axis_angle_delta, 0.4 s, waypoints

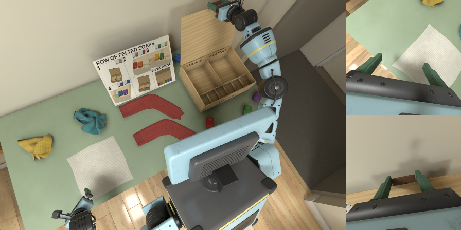R 813 -440 1235, 94 -2 -35, -2 -100 1, 63. L 306 545 937, 44 25 -86, 50 -86 0, 110. Base. Camera 264 180 1868, 22 -23 -95, -48 -87 10

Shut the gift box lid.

right position: 0.0 -0.1 -0.1; rotation: -0.21 -0.07 0.98 0.1; gripper: 5.7
left position: 0.0 0.0 0.0
base: 0.0 0.0 0.0
